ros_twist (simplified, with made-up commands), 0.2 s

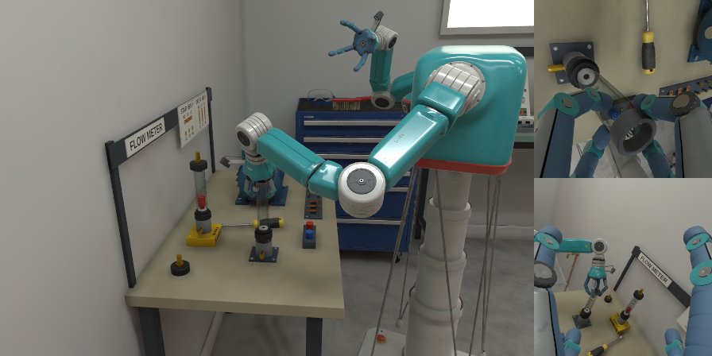R 343 -9 566, 29 95 -7, 89 -30 -34, 126, tips 0 -73 123, 72 0 123, 0 72 123, -72 0 123. L 468 365 208, 15 -44 -88, 88 -34 32, 30, tips 0 21 121, 22 0 122, 0 -22 122, -22 0 121. Base. Camera -10 1284 628, 42 -84 -35, -90 -44 -2

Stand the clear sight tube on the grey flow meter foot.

right_twist: {linear: {x: 0.000, y: 0.000, z: 0.000}, angular: {x: 0.00, y: 0.00, z: 0.00}}
right_gripper: {position: 0.126}
right_thumb: {thumb_x: 0.000, thumb_y: 0.000, thumb_z: 0.000}
right_index: {index_x: 0.000, index_y: 0.000, index_z: 0.000}
right_middle: {middle_x: 0.000, middle_y: 0.000, middle_z: 0.000}
right_ring: {ring_x: 0.000, ring_y: 0.000, ring_z: 0.000}
left_twist: {linear: {x: -0.001, y: -0.001, z: -0.011}, angular: {x: 0.00, y: 0.00, z: 0.00}}
left_gripper: {position: 0.015}
left_thumb: {thumb_x: 0.000, thumb_y: 0.000, thumb_z: 0.000}
left_index: {index_x: 0.000, index_y: 0.000, index_z: 0.000}
left_middle: {middle_x: 0.000, middle_y: 0.000, middle_z: 0.000}
left_ring: {ring_x: 0.000, ring_y: 0.000, ring_z: 0.000}
cmd_vel: {linear: {x: 0.000, y: 0.000}, angular: {z: 0.00}}
